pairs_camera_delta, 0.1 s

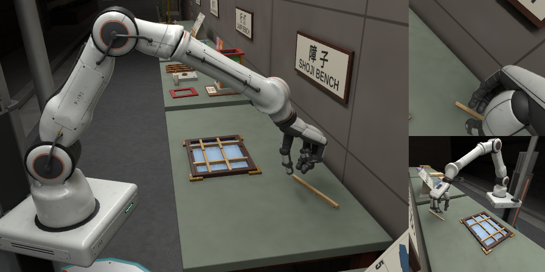R 283 97 1115, -1 91 42, 91 -16 37, 22, tips 22 45 176, 34 88 178, 9 88 178, -14 57 94, -30 56 85. Camera 634, -4 -91 -42

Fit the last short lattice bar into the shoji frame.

position x=+34 y=+15 z=-18 rotation rx=-0.3 ry=-1.3 rz=-1.5 index index_x=+0 index_y=+1 index_z=+0 middle middle_x=+0 middle_y=+0 middle_z=+1 ring ring_x=+0 ring_y=+0 ring_z=+0 little little_x=+0 little_y=+0 little_z=+0
